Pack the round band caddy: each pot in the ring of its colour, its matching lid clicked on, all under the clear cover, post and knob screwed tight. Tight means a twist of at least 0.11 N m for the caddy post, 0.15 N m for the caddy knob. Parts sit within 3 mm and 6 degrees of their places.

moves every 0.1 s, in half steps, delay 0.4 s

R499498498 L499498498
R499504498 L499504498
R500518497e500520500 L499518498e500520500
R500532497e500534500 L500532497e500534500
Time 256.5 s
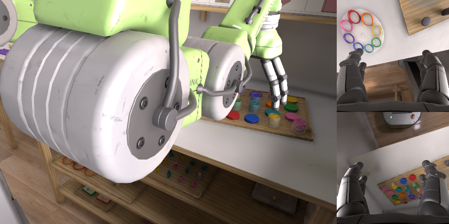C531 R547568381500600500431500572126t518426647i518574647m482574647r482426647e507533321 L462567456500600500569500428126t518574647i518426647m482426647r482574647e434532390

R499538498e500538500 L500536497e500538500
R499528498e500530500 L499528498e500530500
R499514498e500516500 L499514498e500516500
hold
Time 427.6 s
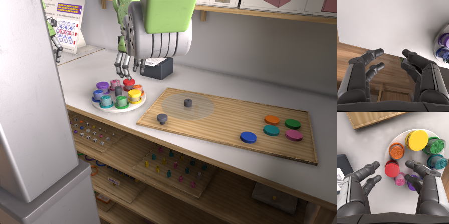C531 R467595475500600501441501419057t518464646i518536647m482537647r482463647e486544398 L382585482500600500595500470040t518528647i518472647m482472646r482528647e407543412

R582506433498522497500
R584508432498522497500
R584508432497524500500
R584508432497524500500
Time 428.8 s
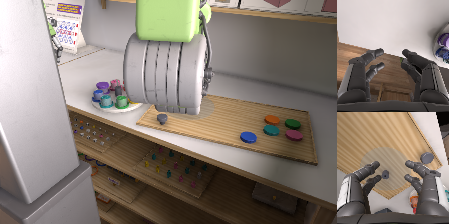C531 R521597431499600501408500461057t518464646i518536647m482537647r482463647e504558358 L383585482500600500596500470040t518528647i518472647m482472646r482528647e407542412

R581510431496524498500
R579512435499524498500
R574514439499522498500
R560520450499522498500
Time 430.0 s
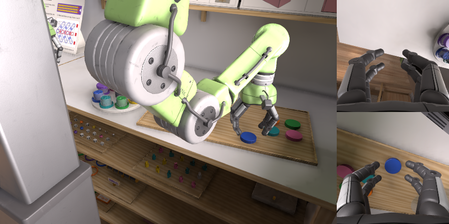C531 R559608400500600500400500503057t518464646i518536647m482537647r482463647e506562347 L383585482500600500595500470040t518528647i518472647m482472646r482528647e407543412

hold
hold
R499500498
hold
R499500498
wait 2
R500516497t500503500i500497500m500497500r500503500
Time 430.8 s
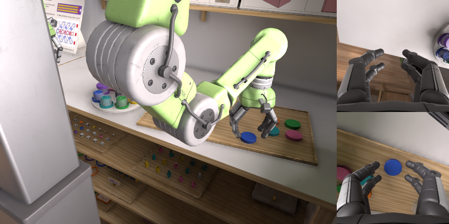C531 R559609400500600500400500503057t518464646i518536647m482537647r482463647e506563346 L383585482500600500595500470040t518528647i518472647m482472646r482528647e407543412

R500530500t500508500i500491500m500492500r500508500
R500522500t500512500i500488500m500488500r500512500
R500508497t500512500i500488500m500488500r500512500
Rt500503500i500494499m500495499r500505499
Rt500512496i500480494m500482494r500519494
Rt500523491i500466485m500468486r500532486
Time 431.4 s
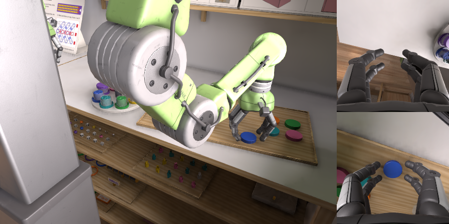C531 R559613400500600500400500503046t518469646i518531647m482532647r482468647e506564346 L383585482500600500595500470040t518528647i518472647m482472646r482528647e407543412

Rt500530486i500460479m500461480r500540479
hold
Rt499525488i500463481m500465482r500536481
R499498498t498522490i500466484m500469485r500533484
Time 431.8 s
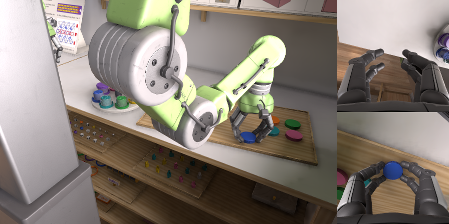C531 R559614400500600500400500503028t519477646i518522646m482522645r482478646e506564346 L382585482500600500595500470040t518528647i518472647m482472646r482528647e407543412

R499490498t498519492i500471487m500473488r500528487
R499480498i500470487r500529487
R497466500500498500500i500470486
R493452500500496500500t499520491i500469486m500471487r500530486
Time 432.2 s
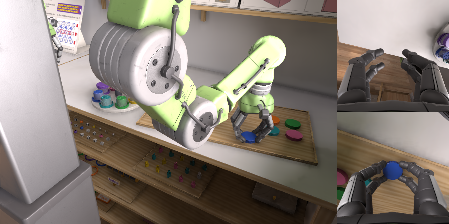C531 R559614400500600500400500503025t520480645i518521645m482520645r482479645e505564346 L383585482500600500595500470040t518528647i518472647m482472646r482528647e407543412

R480440507500494500500
R462432516
R441438527498496501500
R421450535498494501500
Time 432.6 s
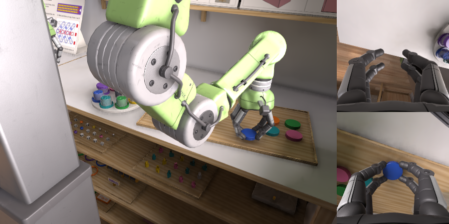C531 R558608400500600500400500502026t520479645i518521646m482521645r482479645e506562346 L383585482500600500595500470040t518528647i518472647m482472646r482528647e407543412

R409468542501494502500
R403482544501494502500
R401494545
R401500545500496503500
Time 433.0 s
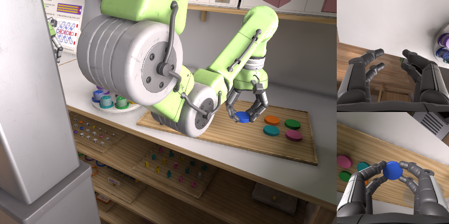C531 R548595405501600500400501498026t520480645i518521646m482520645r482479645e504556346 L383585482500600500595500470040t518528647i518472647m482472646r482528647e407543412

R401500545500494503500t498520491i501469486m501472488r501530486
R401500545
R400500543501496502500
R400500543501494502500i501469486m501471487r501530486
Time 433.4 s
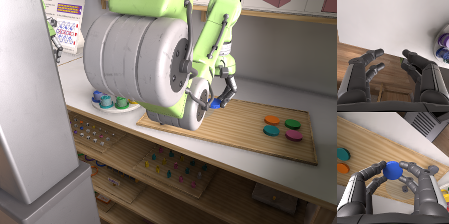C531 R527591415501600500400501495026t520480645i518521646m482520645r482479645e502556348 L383585482500600500595500470040t518528647i518472647m482472646r482528647e407543412

R401498545502494503500i501469486m501471487r501530486
R401498545502494503500i501469486m501471487r501530486
R401500545i501469486m501471487r501530486
R403500544501496502500i501469486m501471487r501530486
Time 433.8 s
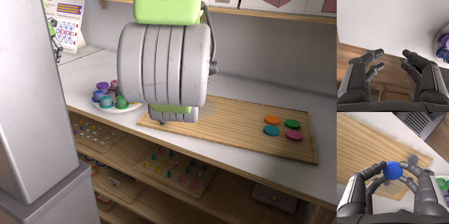C531 R506592425501600499400501491026t520480645i518521646m482521645r482479645e500556355 L383585482500600500595500470040t518528647i518472647m482472646r482528647e407543412

R400498543501494502500i501469486m502471487r501530486
R400498543i502469486m502472487r502530486
R403498544502496503500i502469486m502472487r502530486
R403498544502494503500i502469486m502471487r502530486
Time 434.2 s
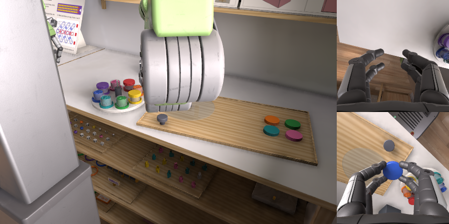C531 R484592436501600500401501487026t520480645i518521646m482521645r482479645e494556366 L382585482500600500595500470040t518528647i518472647m482472646r482528647e407543412

R401498545501494502500i502469486m502471487r502530486
R403500544501494502500i502469486m502471487r502530486
R407504540i502469486m502471487r502530486
R417510536502496503500i502469486m502471487r502530486
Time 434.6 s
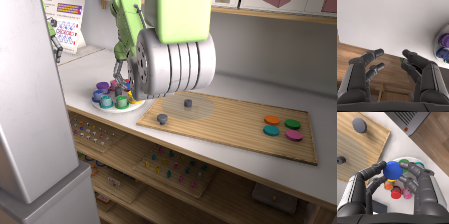C531 R462592446501600499401501483026t520480645i518521646m482521645r482479645e485555379 L382585482500600500595500470040t518528647i518472647m482472646r482528647e407543412

R435520530502494503500i502469486m502472487r502530486
R454528519i502469486m502472487r502530486
R476530508504498502500i502469486m502472487r502530486
R493528500i502469486m502471487r502530486
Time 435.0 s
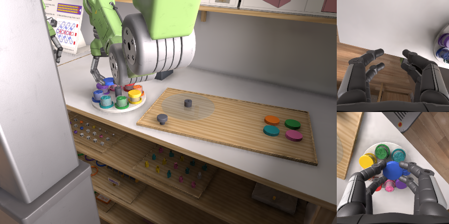C531 R442593455501600499402501480026t520480645i518521646m482521645r482479645e473550391 L382585482500600500595500470040t518528647i518472647m482472646r482528647e407543412

R502522499i502469486m502471487r502530486
R502514499501500502500i502469486m502471487r502530486
Rt498520491i502469486m502472487r502530486
R500500497i502469486m502472487r502530486
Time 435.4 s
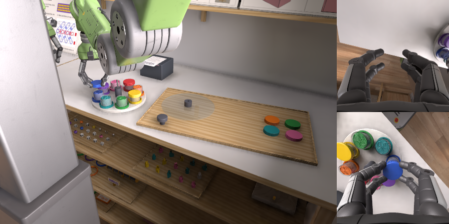C531 R433599459501600499403501477026t520480645i518521646m482521645r482479645e470549393 L382585482500600500595500470040t518528647i518472647m482472646r482528647e407543412

Ri502469486m502471487r502530486
Ri502469486m502471487r502530486
Ri502469486m502471487r502530486
Ri502469486m502471487r502530486
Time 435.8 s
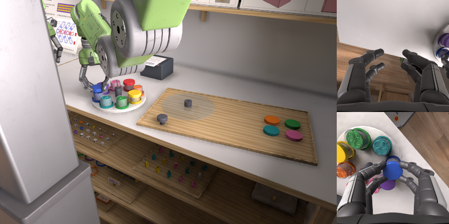C531 R433602460500600500403500477026t519479645i518521646m482521645r482479645e470550393 L382585482500600500595500470040t518528647i518472647m482472646r482528647e407543412

Ri502469486m503471487r502530486
Ri503469486m503471487r503530486
R502498496i503469486m503471487r503530486
Ri503469486m503471487r503530486
Ri503469486m503471487r503530486
Ri503469486m503471487r503530486
R502502499i503469486m503471487r503530486
R502508499i503469486m503471487r503530486
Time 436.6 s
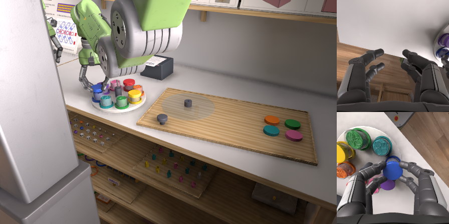C531 R433602459500600500403500477026t519479645i518521646m482521645r482479645e470550392 L382585482500600500595500470040t518528647i518472647m482472646r482528647e407543412

R500512497i503469486m503471487r503530486
R500516497i503469486m503471487r503530486
R500512497i503469486m503471487r503530486
R500504497i503469486m503471487r503530486
Ri503469486m503471487r503530486
